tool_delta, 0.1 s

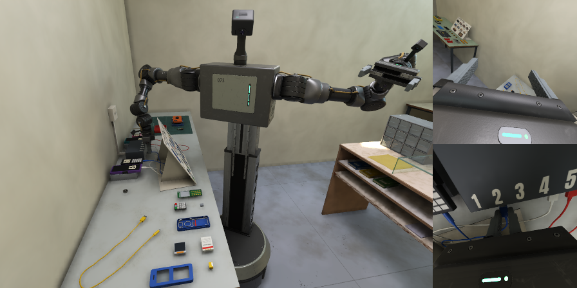R -422 642 1292, 5 100 1, -18 0 98, 15. L 478 84 646, -72 11 -68, -69 -20 70, 110. Base. Camera 696, 1 41 91, 100 -2 0

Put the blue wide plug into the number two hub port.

R504500499500500500486 L500500500 B500500500
